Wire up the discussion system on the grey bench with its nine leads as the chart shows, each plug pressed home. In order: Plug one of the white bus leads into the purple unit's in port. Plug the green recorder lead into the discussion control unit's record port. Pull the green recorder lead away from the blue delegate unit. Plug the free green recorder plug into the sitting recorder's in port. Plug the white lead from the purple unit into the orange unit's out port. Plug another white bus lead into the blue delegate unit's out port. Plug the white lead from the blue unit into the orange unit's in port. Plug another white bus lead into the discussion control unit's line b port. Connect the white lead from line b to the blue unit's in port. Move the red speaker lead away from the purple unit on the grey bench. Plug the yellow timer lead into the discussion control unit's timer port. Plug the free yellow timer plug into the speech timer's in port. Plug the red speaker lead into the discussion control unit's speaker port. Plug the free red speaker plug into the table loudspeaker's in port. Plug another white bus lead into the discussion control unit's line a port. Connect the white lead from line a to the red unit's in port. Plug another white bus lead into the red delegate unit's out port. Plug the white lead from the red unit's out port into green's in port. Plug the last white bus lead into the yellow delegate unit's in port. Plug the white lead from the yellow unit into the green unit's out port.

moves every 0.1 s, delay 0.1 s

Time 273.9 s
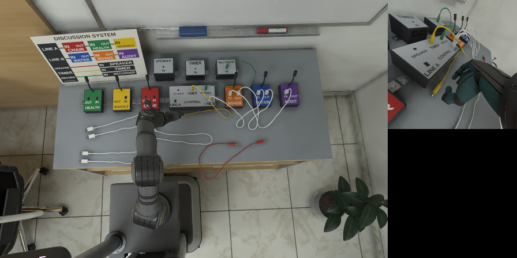C577 R478807339497597526599500512012t515522590i514557592m506536562e466706268

R501510509500502500500
R501517514
R500521516500503500500
R500524515
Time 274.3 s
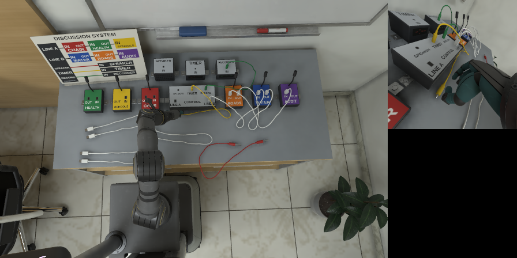C577 R478811342498597525599500510012t515522590i514557592m506536562e467709271

R500526512500503501500
R500523508
R501518504
R500512501501500500500
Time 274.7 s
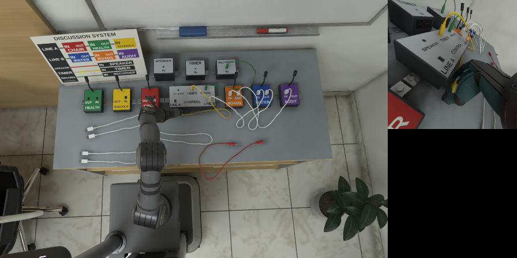C577 R478819346498597525600501507012t515522590i514557592m506536562e468715279

R500508500
R500504495
R501501490
R502500486
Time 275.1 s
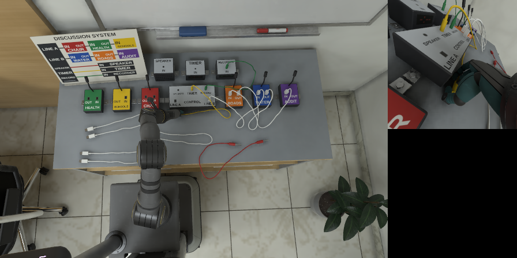C577 R478822345498597526600500507012t515522590i514557591m506536562e467717281

R502500485
R502500485
R501500486
R501500491
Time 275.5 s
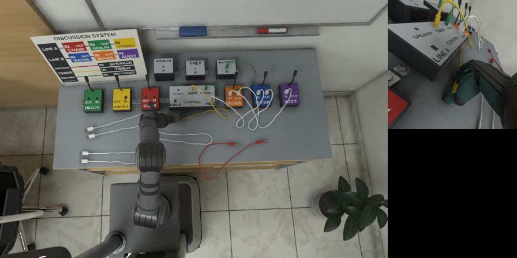C577 R478822340498597526600500507012t515522590i514557591m506536562e467715279

R501499495
R502493499500499500500
R503487499500497500500
R504485499503490502500
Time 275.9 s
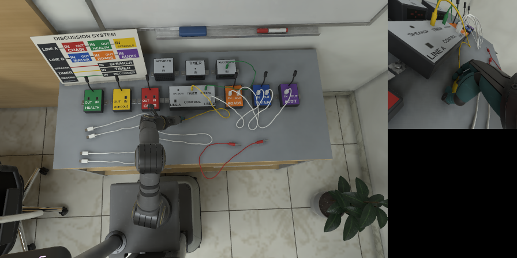C577 R479821338498596526600500508012t515522590i514557591m506536562e467713277

R505487498505482504500
R507489498507475505500
R507490498507473505500
R507491498507472505500
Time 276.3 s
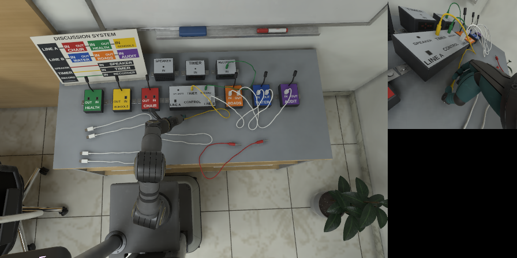C577 R480816338488594530596503529012t515522590i514557591m506536562e468708270

R507492497507473506500
R508493496507473506500
R509494496507473506500e540500478
R509494497507472506500e552506475
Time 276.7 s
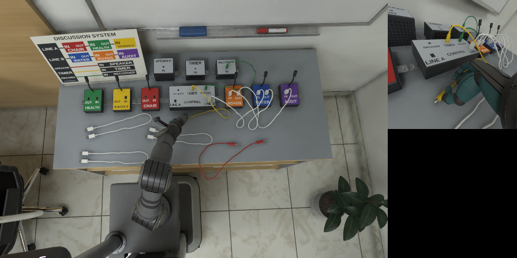C577 R482813337471591531581505559012t515522590i514557591m506536562e473705263

R509494498507472506500e562513470
R509494498508472506500
R510494499508473506500
R510494500508476505500
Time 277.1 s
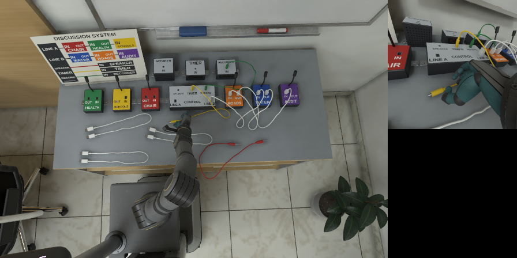C577 R484812335456586525557505582012t515522590i514557591m506536562e492708254

R509495502507481504500
R506497502506487503500
R504499502504492502500
R502500501
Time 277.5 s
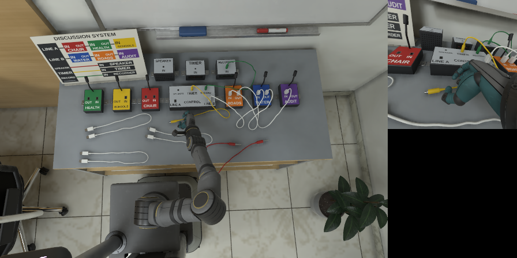C577 R487811335447582521538501593012t515522590i514557591m506536562e512722241

hold
hold
hold
R497503502500495500500
R495507503500488500500
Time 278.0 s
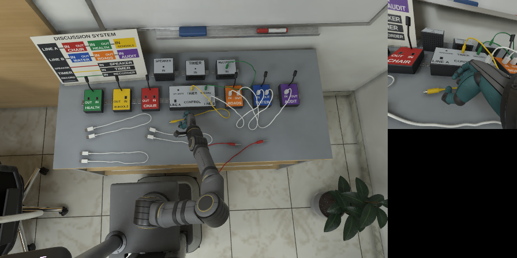C577 R487811335446582521536500593012t515522590i514557591m506536562e515726239

R492512505500481500500
R490514505500476500500
R488516505500473500500
R488516504501473500500
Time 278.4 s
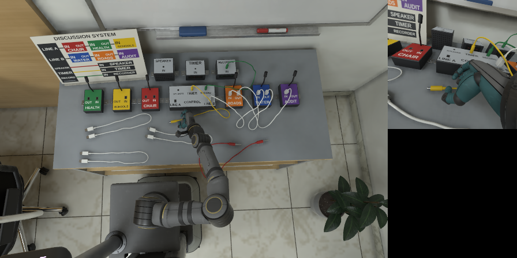C577 R485814336443582510517500598012t515522590i514557591m506536562e522739238

R489516503501480500500
R490515502500488500500
R492512501
R495509500
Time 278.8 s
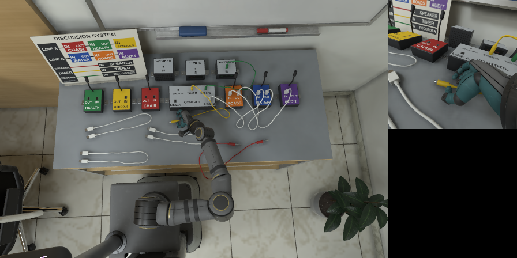C577 R481820336443582496491499600012t515522590i514557591m506536562e526755241

hold
hold
hold
Rt500502501i500498501
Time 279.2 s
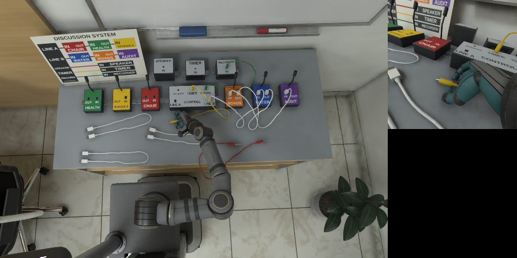C577 R480822336443582495490500599012t515522590i514557591m506536562e526756242

Rt500504500i501496500
Rt500504500i501495500
Ri501495500
Rt499502500i500496500
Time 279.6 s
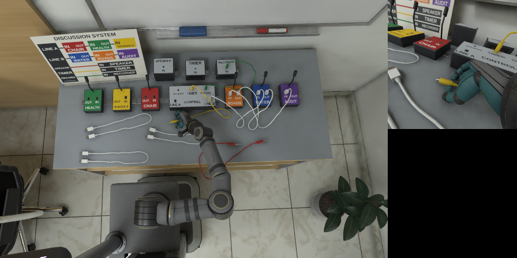C577 R479822336443582494490500599008t515525590i515553591m506536562e526756242

Rt499502500i500496500
Rt499502500i500496500
Rt499499500i500496500
Rt500502499i501497499
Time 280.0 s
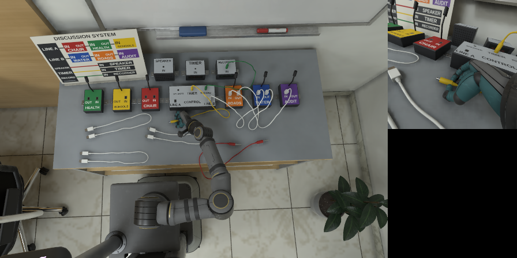C577 R479822336443582494490500599004t515527590i515549591m506536562e526756242

Rt501509496i502491495m500500498
Rt501516492i503486491m500500497
Rt501515493
Rt501516492i502487492m500500497
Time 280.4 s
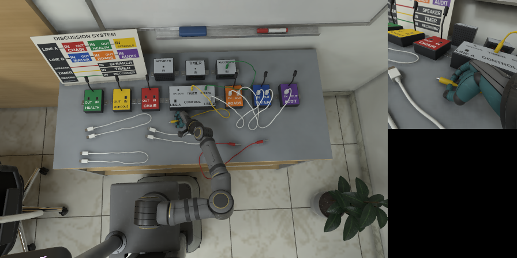C577 R479822336443582494490500599002t515527590i516546591m506536561e526756242

Ri503486491m500500497
hold
Rm500500497
hold
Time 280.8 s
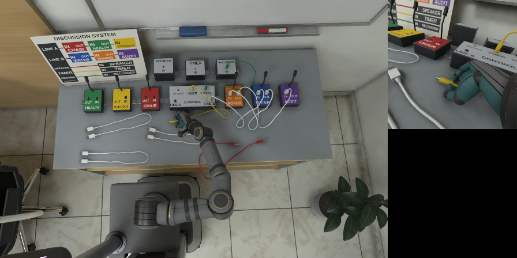C577 R479822336443582494490500600001t515528590i516546591m506537557e526756242

hold
R500490501t501516491m500500498
R501477502500499498500
R503458505502497491500t502515492i503487492m500501498
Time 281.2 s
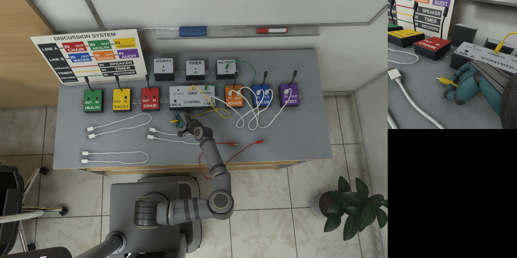C577 R479820336443582495490500600001t515528590i516547591m506537554e526755242

R505446509503495482500t501510495i502491495
R508439515504494476500t501508496i502493496e481442507
R511440521504494474500t501510495i502491495e478447512
R514444528504493474500t501509496i501492496e477458517
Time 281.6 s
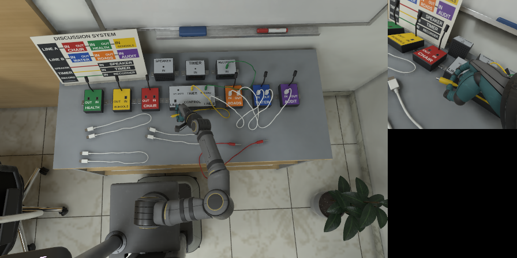C577 R482802339462592495484499599002t515528590i517547591m506538553e522740242

R517449534504493473500t501508496i498494496e476465524
R518456541504493473500
R519463547505493473500t502509495i498492495
R520473553505493473500t502511495i501491495
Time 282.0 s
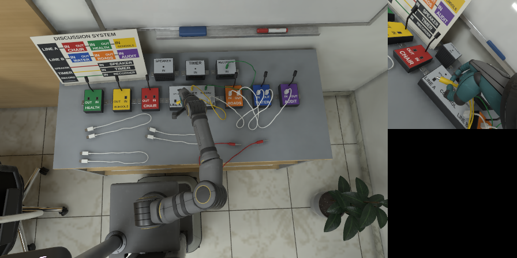C577 R489785352493600498476500597002t515528590i516547591m506538553e514727250

R520481556505493473500t502513494i502489494
R520491559505494473500t502514493i503488493
R519500560505494473500t502515491i503486491e475516550
R518510560505494473500t502516490e474524550
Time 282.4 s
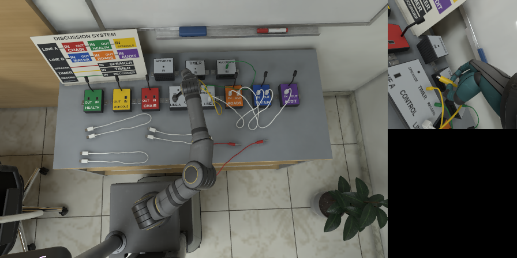C577 R497779371524597504468504595001t515528590i516547591m506538553e505725265

R516518559505493472500t502516491e472530549
R514529555505493472500
R512536550505493473500
R509539538504494477500
